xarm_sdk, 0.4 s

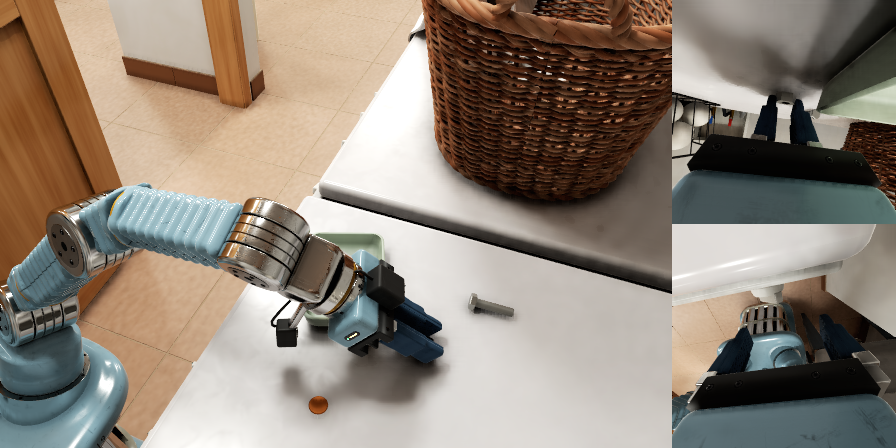R 425 -203 863, 0 0 -100, 0 -100 0, 94. L 736 220 939, 72 24 -65, -31 95 0, 22. Camera 786 -151 1489, -28 65 -71, 92 38 -1
right.set_servo_cartesian([425.0, -202.8, 863.4, -180.0, 0.0, 0.0])
right.set_gripper_position(850)
left.set_servo_cartesian([735.7, 219.9, 938.8, 179.8, 49.5, -162.0])
left.set_gripper_position(200)

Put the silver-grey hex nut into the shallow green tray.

right.set_servo_cartesian([424.9, -202.8, 863.4, -180.0, -0.1, 0.0])
left.set_servo_cartesian([727.3, 221.1, 959.3, 179.8, 49.4, -162.0])
left.set_gripper_position(115)
